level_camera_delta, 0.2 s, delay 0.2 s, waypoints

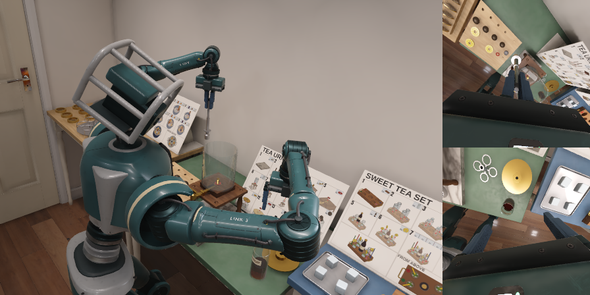R 242 622 819, 0 100 1, 96 0 -29, 110. L -17 461 1283, 0 100 -1, 95 0 -30, 9. Base. Camera 907, 3 45 89, 100 -7 0

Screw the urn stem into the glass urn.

R500499499500500500500 L540450380501460500491 B500500500
